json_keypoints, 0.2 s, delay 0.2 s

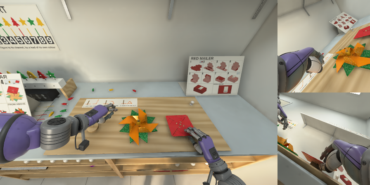R 403 -257 38, 86 33 -40, 37 14 92, 11, tips 15 34 124, 24 60 125, 7 59 125, -10 40 66. L 443 154 99, 31 -16 -94, -84 43 -34, 13, tips 27 -78 96, 23 -106 124, 7 -106 126, -10 -40 66. Base. Head 0 41. Camera 174 0 513, 76 0 -65, 0 -100 0
{"right": {"points": [299.8, -295.8, 85.9, 396.8, -258.9, 23.7, 408.4, -254.6, 52.0], "thumb": [15.3, 33.7, 124.3], "index": [24.0, 60.4, 125.2], "middle": [6.5, 58.7, 125.3], "ring": [-10.1, 40.0, 65.6]}, "left": {"points": [406.6, 172.4, 212.2, 429.7, 160.7, 93.9, 457.0, 146.8, 105.1], "thumb": [27.0, -78.4, 96.0], "index": [23.4, -105.9, 124.2], "middle": [6.7, -106.1, 125.6], "ring": [-9.8, -40.1, 65.5]}, "base": [0.0, 0.0, 0.000], "head": [0.001, 0.712]}

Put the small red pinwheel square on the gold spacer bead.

{"right": {"points": [289.8, -299.7, 66.6, 397.2, -258.7, 30.7, 401.4, -257.2, 50.7], "thumb": [15.4, 40.1, 124.3], "index": [24.0, 52.9, 125.3], "middle": [6.6, 50.7, 125.4], "ring": [-10.1, 40.0, 65.1]}, "left": {"points": [406.7, 172.4, 212.2, 429.7, 160.7, 93.9, 457.1, 146.8, 105.1], "thumb": [27.0, -78.5, 95.9], "index": [24.2, -106.1, 124.3], "middle": [6.7, -106.2, 125.6], "ring": [-9.8, -40.2, 65.1]}, "base": [-0.1, -0.1, 0.000]}
